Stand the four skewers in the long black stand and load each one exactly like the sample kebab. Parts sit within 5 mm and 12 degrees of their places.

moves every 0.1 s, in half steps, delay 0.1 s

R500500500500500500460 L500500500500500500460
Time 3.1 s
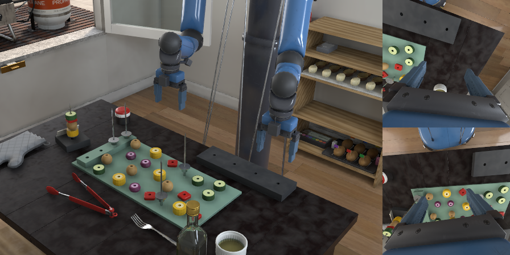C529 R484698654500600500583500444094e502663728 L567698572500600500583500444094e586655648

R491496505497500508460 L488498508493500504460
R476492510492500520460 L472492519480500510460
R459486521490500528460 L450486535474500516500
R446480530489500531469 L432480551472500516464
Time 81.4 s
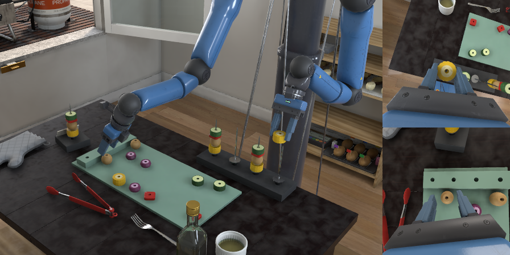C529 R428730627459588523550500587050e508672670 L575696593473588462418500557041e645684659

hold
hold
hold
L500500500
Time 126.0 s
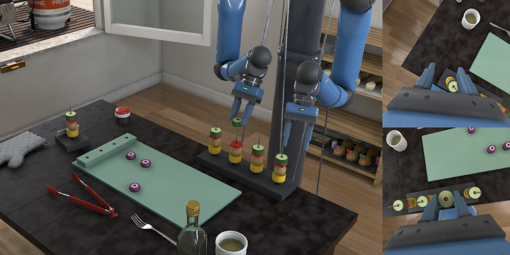C529 R542698622470588464423500564037e538685710 L583695577484588456406500534053e637685654

hold
R502506499
R501516497
R501528497
R500540500
R501558502
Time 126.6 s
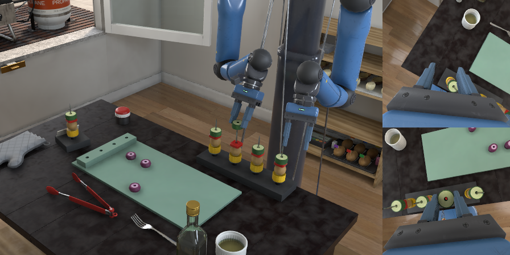C529 R543702622470588464423500564037e538684711 L583695577484588456406500534053e637685654

R501572502
R501556502
R500530500500500500516
R500512500
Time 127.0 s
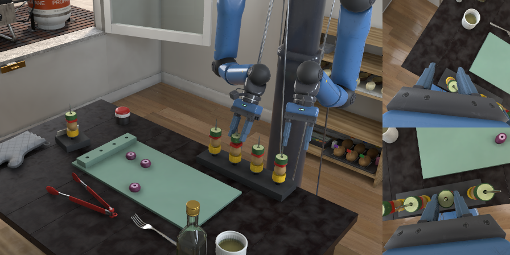C529 R543715622470588464423500564037e536684716 L583695577484588456406500534053e637685654

hold
hold
R500496500500498500517
R500474500
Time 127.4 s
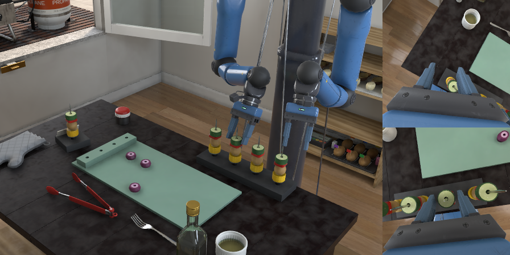C529 R543716622470588464423500564053e536684716 L583695577484588456406500534053e637685654

R498450501500500500500
R491430499
R478420500
R458424503
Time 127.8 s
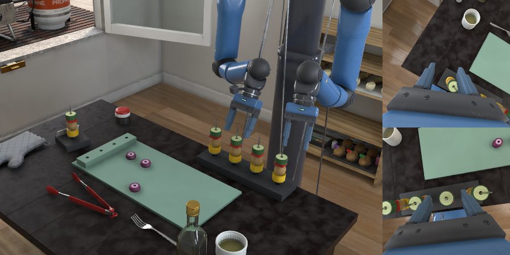C529 R542707622470588464423500564070e537684714 L583695577484588456406500534053e637685654

R441436505
R427454507
R418472507
R418484507
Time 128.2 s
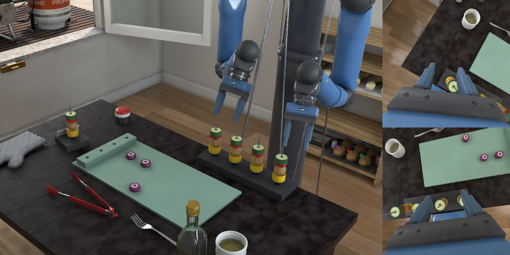C529 R530693623471589464423500564070e539684710 L583695577484588456406500534053e637685654

R424494506
R445504504
R468508503
R486506502
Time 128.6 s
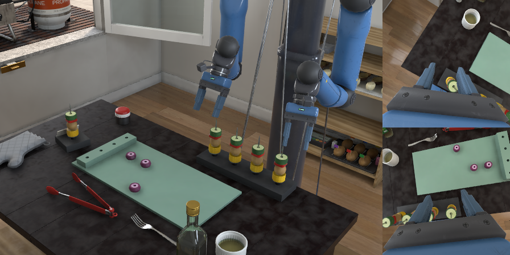C529 R514691624471589464423500564070e541685710 L583695577484588456406500534053e637685654

hold
hold
hold
hold
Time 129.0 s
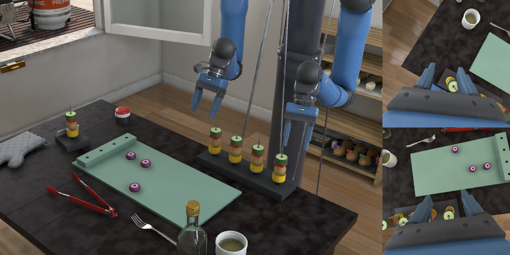C529 R512692624470588464423500564070e542684711 L583695577484588456406500534053e637685654

hold
hold
hold
hold
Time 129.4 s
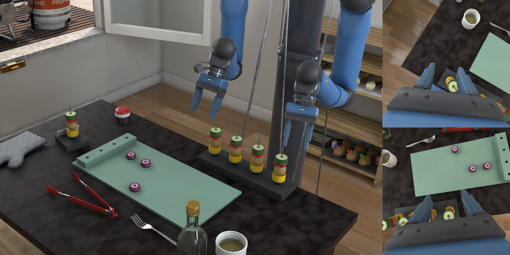C529 R512692624470588464423500564070e542684711 L583695577484588456406500534053e637685654

hold
hold
hold
hold
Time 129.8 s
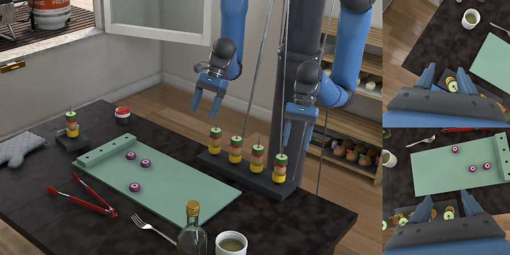C529 R512692624470588464423500564070e542684711 L583695577484588456406500534053e637685654

done
